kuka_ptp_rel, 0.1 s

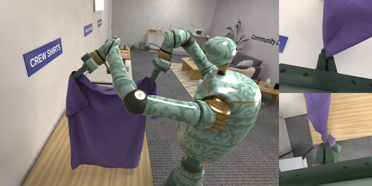R joints 135 -9 -89 80 150 -100 92, 318 156 1479, 26 15 -95, 49 -87 0, 3. L joints 99 33 -69 76 83 -121 -79, 638 318 1483, 65 42 -64, -53 85 2, 3. Torso joints 554. Base. Camera 124 848 1781, 30 -83 -46, -92 -39 9

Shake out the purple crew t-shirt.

R: GRIP(0.0)
L: GRIP(0.7)
